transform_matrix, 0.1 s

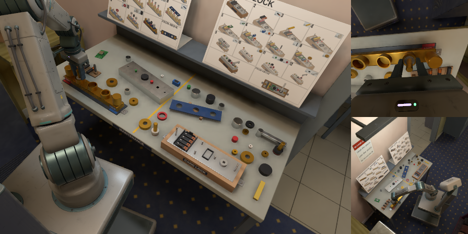R 471 281 65, 2 0 -100, 23 97 0, 34. Base. Camera -171 -319 745, 65 15 -75, 34 -94 11
matrix: -0.973 0.232 0.020 0.471 0.232 0.973 -0.005 0.281 -0.020 0.000 -1.000 0.065; gripper: 0.034
base: 0.000 0.000 0.000

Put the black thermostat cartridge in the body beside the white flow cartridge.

matrix: -0.973 0.232 0.020 0.471 0.232 0.973 -0.004 0.280 -0.021 0.001 -1.000 0.071
